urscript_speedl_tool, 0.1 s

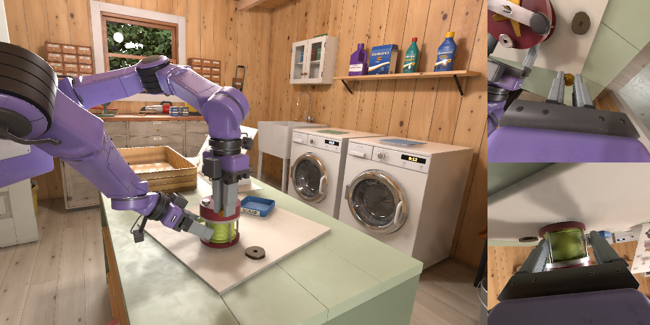R -102 343 681, 70 56 44, -53 0 85, 79. L -33 237 560, 1 100 0, 74 -1 -67, 20. Base. Camera 394, 1 23 97, 100 -4 0

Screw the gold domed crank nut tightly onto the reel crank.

speedl(in_tool([0.000, 0.000, 0.000, 0.00, 0.00, 0.00]), a=5) # right
rq_move(65) # right
speedl(in_tool([0.154, -0.062, -0.118, -0.01, 0.00, -2.16]), a=5) # left
rq_move(255) # left
set_base([0.000, 0.000, 0.00])
